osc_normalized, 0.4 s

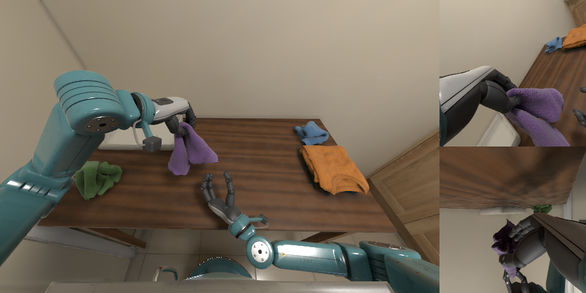R 389 7 931, 86 11 49, 17 86 -49, 47, tips 15 16 124, 21 77 126, 4 78 125. L 457 93 1072, 22 -13 -97, -83 49 -26, 0, tips 16 -42 122, 23 -56 124, 4 -58 125. Base. Head 0 49. Camera 149 0 1353, 66 0 -75, 0 -100 0

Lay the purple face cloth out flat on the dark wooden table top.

[0.116, 0.017, 0.069, 0.000, 0.000, 0.000, 0.39, 0.000, 0.040, -0.006, 0.000, -0.031, -0.003, 0.000, -0.016, 0.000, 0.000, 0.000, 0.000, 0.000, 0.000, 0.000, 1.00, 0.000, 0.000, 0.000, 0.000, 0.000, 0.000, 0.000, 0.000, 0.000, 0.000, 0.000, 0.000, 0.000, 0.000]
